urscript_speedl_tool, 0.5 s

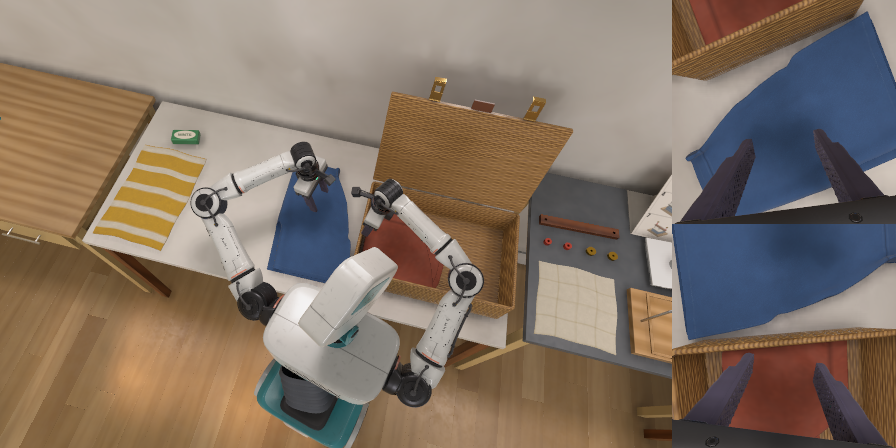R 150 1215 601, -8 99 14, 45 -9 89, 70. L -23 1214 689, 17 99 2, -45 9 -89, 70. Base. Camera 1412, 3 90 44, 100 -3 0

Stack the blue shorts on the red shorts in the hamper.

speedl(in_tool([-0.001, 0.000, 0.000, 0.00, 0.00, 0.00]), a=5) # right
rq_move(115) # right
speedl(in_tool([0.000, 0.000, 0.000, 0.00, 0.00, 0.00]), a=5) # left
rq_move(116) # left
set_base([0.000, 0.000, 0.354])
